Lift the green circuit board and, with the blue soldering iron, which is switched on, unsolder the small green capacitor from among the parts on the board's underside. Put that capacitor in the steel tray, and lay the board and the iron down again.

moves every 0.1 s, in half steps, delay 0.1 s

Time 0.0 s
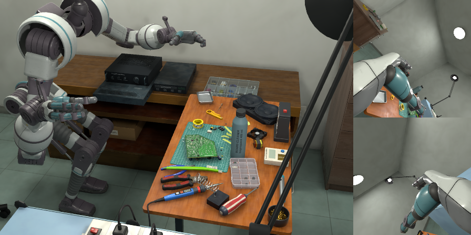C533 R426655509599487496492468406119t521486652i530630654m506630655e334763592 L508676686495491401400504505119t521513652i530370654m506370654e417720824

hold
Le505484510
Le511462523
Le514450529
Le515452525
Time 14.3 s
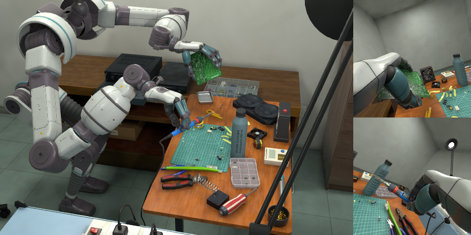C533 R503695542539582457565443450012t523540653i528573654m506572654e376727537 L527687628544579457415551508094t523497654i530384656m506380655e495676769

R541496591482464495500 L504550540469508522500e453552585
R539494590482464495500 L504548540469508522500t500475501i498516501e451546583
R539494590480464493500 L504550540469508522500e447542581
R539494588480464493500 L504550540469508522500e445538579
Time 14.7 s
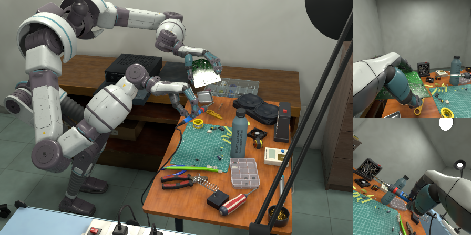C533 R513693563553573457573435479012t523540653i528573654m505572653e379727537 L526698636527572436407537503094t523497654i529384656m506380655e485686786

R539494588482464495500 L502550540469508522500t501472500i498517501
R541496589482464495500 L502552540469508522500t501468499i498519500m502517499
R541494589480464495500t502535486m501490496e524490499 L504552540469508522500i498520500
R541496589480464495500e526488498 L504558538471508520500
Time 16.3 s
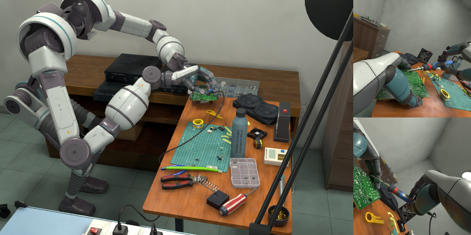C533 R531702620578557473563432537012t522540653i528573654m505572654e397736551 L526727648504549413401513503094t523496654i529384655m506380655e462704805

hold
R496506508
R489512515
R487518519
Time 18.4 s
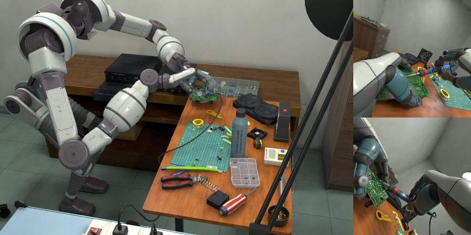C533 R528706623578557473563432537012t521540653i528573654m505572654e394739554 L526727648504549413401513503094t523496654i529384655m506380655e462704805

hold
hold
Lt501473500i498517501m502517500
hold
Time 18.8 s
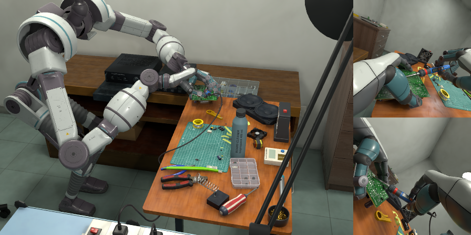C533 R528706623578557473563432537012t521540653i528573654m505572654e394739554 L526727648504549413401513503094t523496654i529384655m506380655e462704805

hold
hold
hold
hold
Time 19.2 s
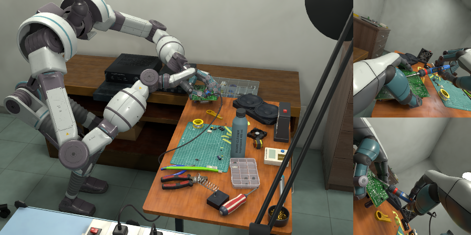C533 R528706623578557473563432537012t521540653i528573654m505572654e394739554 L526727648504549413401513503094t523496654i529384655m506380655e462704805

hold
Lt501474500m502516500
hold
hold
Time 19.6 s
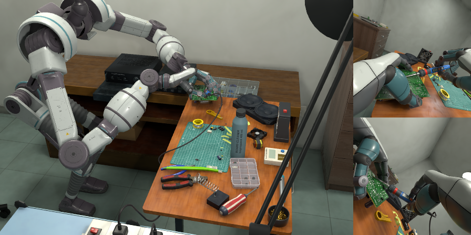C533 R528706623578557473563432537012t521540653i528573654m505572654e394739554 L526727648504549413401513503094t523496654i529384655m506380655e462704805

hold
hold
hold
Lt500475500
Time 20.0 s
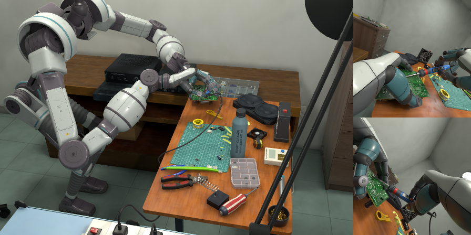C533 R528706623578557473563432537012t521540653i528573654m505572654e394739554 L526727648504549413401513503094t523496654i529384655m506380655e462704805

hold
hold
hold
hold
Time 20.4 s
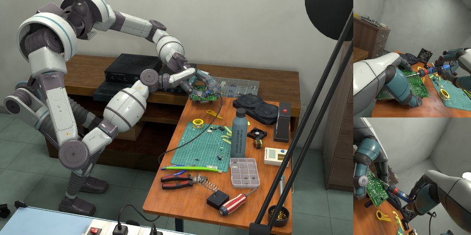C533 R528706623578557473563432537012t521540653i528573654m505572654e394739554 L526727648504549413401513503094t523496654i529384655m506380655e462704805

hold
Lt500476501i498516501
hold
hold
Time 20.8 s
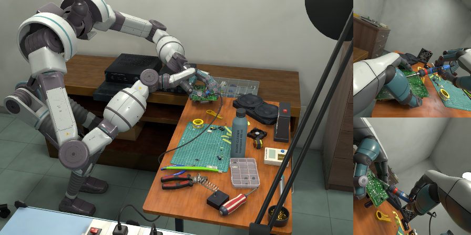C533 R528706623578557473563432537012t521540653i528573654m505572654e394739554 L526727648504549413401513503094t522497654i529384655m506380655e462704805

Lt501472500i498517501m502517500
Lt501469499i498519500
Lt501468499i498520500m502518499
Lt501470499
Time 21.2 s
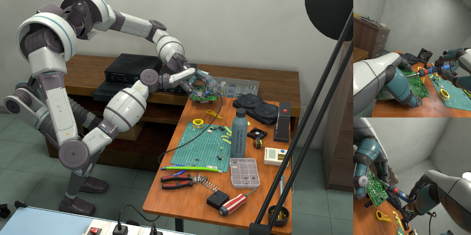C533 R528706623578557473563432537012t521540653i528573654m505572654e394739554 L526727648504549413401513503093t523496654i529384655m505380655e462704805

Lt501473500i498519501m502517500
R500498500 Lt500477501i498516501m503512501
R502496500 Lt500480501i498514501m503511501
R504498500 Lt500481501i498513501m503514500
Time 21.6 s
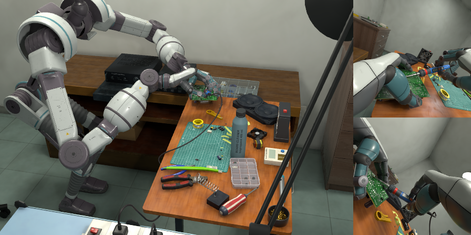C533 R529706623578557473563432537012t521540653i528573654m505572654e394739554 L526727648504549413401513503094t522497654i529384655m506380655e462704805

R502502500e504494496 Lt501477501i498515501m502516500
Lt501474501i498516501m502517500
R500500500 Lt501474500m502516500
Lt501473500i498517501
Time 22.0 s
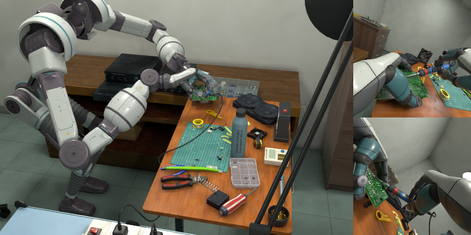C533 R529706623578557473563432537012t521540653i528573654m505572654e394739553 L526727648504549413401513503094t522497654i529384655m506380655e462704805

Lt501471500i498518501m502517500
Lt501472500
Lt501474500
hold
R500496500 Lt501475500i498517500m502516500
R500492500
R500492500
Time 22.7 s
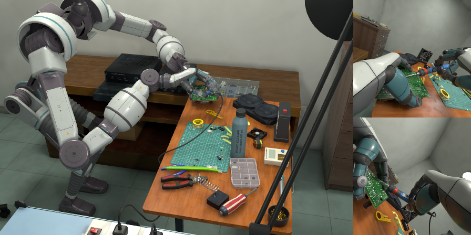C533 R529706623578557473563432537012t521540653i528573654m505572654e395738553 L526727648504549413401513503094t523496654i529384655m506380655e462704805

Lt500477501i498515501
Lt500479501i498514501m502515500
Lt500480501i498513501m502514500
Lt501478501i498514501
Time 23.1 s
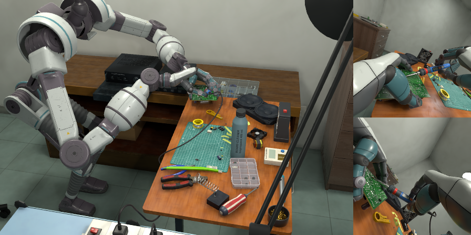C533 R529705623578557473563432537012t521540653i528573654m505573654e395738553 L526727648504549413401513503094t522497654i529384655m506380655e462704805

Lt501476501m502515500
hold
Lt501475500i498515501
Lt501474500i498516501m502516500
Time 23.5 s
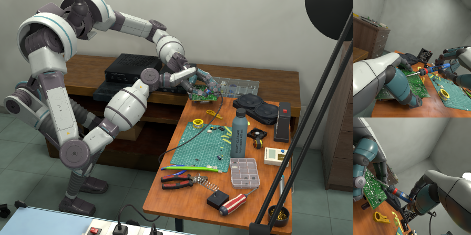C533 R529705623578557473563432537012t521540653i528573654m505573654e395738553 L526727648504549413401513503094t523497654i529384655m506380655e462704805

R500498502
R502496504 Lt500476501
R504496504 Lt500477501i498515501
Lt500478501m502515500
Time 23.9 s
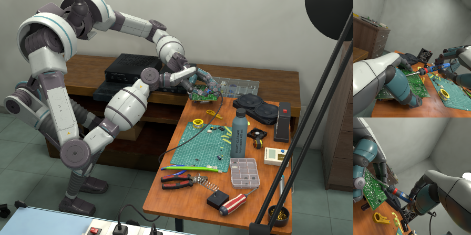C533 R530705623578557473563432537012t521540653i528573654m505573654e396738553 L526727648504549413401513503094t522497654i529384655m506380655e463704805

R500504500 Lt501475500i498516501m502516500
R500506500 Lt501472500i498517501
R500506500
hold
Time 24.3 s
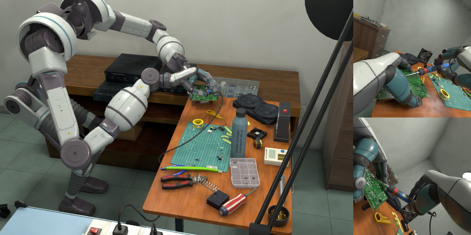C533 R530706623578557473563432537012t521540653i528573654m505572654e395739554 L526727648504549413401513503094t523496654i529384655m505380655e463704805

Rt500534486i501476489 Lt500475500i498516500
hold
Lt500476500
Lt500478501i498515501m503515500
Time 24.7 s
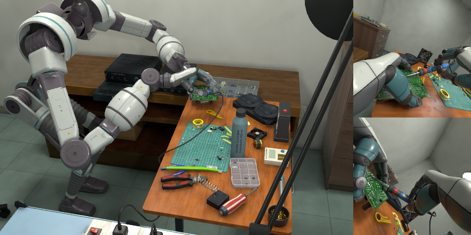C533 R530706623578557473563432537012t520540653i527573654m505572654e395739554 L526727648504549413401513503094t523496654i529384655m505380655e462704805

Lt500480501i498513501m503514500
Lt500482501i498512501
Lt500480501
Lt500478501i498513501
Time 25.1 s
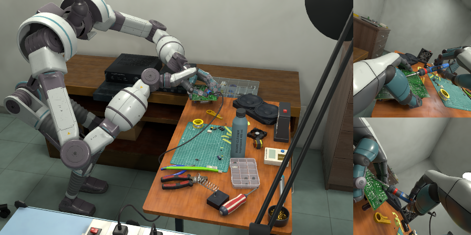C533 R530706623578557473563432537012t520540653i527573654m505572654e395739554 L526727648504549413401513503095t522497654i529384655m506380655e462704805

hold
Lt500477501i498514501m502515500
Lt501476501i498515501
hold
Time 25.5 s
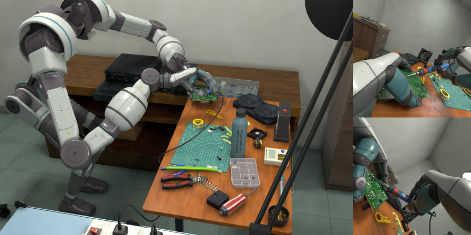C533 R530706623578557473563432537012t520540653i527573654m505572654e395739554 L526727648504549413401513503094t522497654i529384655m506380655e462704805

Lt501475500
Lt501474500i498516501m502516500
hold
Lt500476501
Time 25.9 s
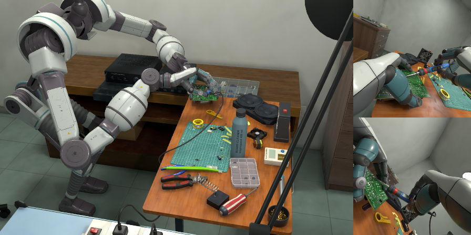C533 R530706623578557473563432537012t520540653i527573654m505572654e395739554 L526727648504549413401513503094t522496654i529384655m506380655e462704805

Lt500478501i498515501m502515500
hold
Lt501475500
Lt501473500i499516500m502516500
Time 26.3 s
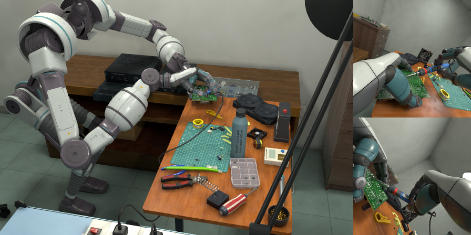C533 R530706623578557473563432537012t520540653i527573654m505572654e395739554 L526727648504549413401513503094t522497654i529384655m506380655e462704805

hold
Lt501475500
Lt500477501i498515501m502515500
Lt500480501i498514501m502513500
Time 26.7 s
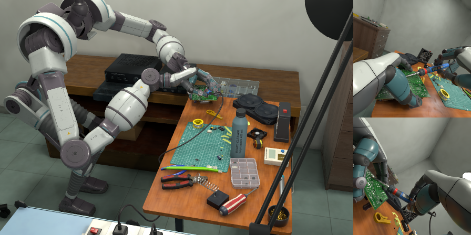C533 R530706623578557473563432537012t520540653i527573654m505573654e395739554 L526727648504549413401513503094t522496654i529384655m506380655e462704805

Lt500482501i498512501
Lt500480501i498513501m502514500
Lt501479501
Lt501478501i498514501
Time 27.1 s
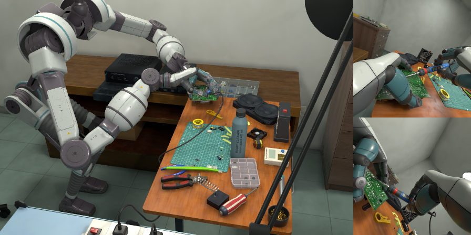C533 R530706623578557473563432537012t520540653i527573654m505573654e395739554 L526727648504549413401513503094t522497654i529384655m505380655e462704805

hold
R500496500 Lt501477501m502515500
R500494500
R502492500 Lt500476501i498515501
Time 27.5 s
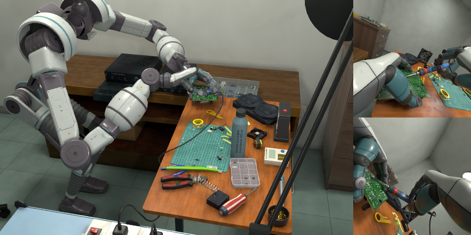C533 R530705623578557473563432537012t520540653i527572654m505573654e396738554 L526727648504549413401513503094t523497654i529384655m505380655e462704805

R504496500
Lt500475500
Lt501473500i498517501m502516500
R500500500
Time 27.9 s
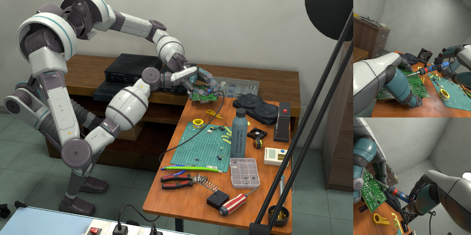C533 R530705623578557473563432537012t520540653i527572654m505573654e396738554 L526727648504549413401513503094t523496654i529384655m505380655e462704805

Lt500475500i498516501
Lt500476500
Lt500477500
Lt500478501i499515501m503515500
Lt500479501i499514501
Lt500480501i498513501m502514500
R500496500 Lt500478500
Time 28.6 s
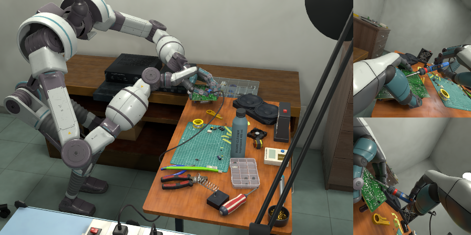C533 R530705623578557473563432537012t520540653i527572654m505573654e396738554 L526727648504549413401513503094t522497654i529385655m506380655e463704805

R500492500 Lt500476500i498514500m502515500
R500488500
R500488500t502534487i502477490 Lt500479501
R500492500 Lt501481501i498512501m502511500
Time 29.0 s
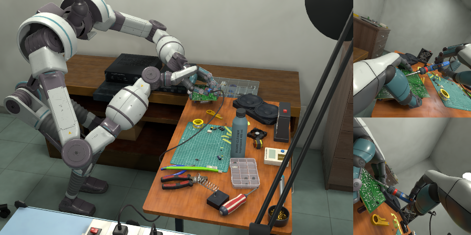C533 R530703623578557473563432537012t520540653i528572654m505573654e397738553 L526727648504549413401513503094t522496653i529384655m506380655e463704805

R500496500 Lt500484501i498510501m502510500
Ri498481492 Lt500485501m502512500
Lt500484501
Rt503535486i497482492m500487494 Lt501483501m502513500
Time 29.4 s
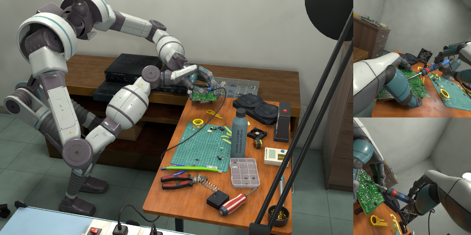C533 R530703623578557473563432537013t520540653i532571654m506574655e398738553 L526727648504549413401513503095t522497653i529384655m506380654e463704805

hold
hold
hold
R502496502t504534487i498480492m501488495
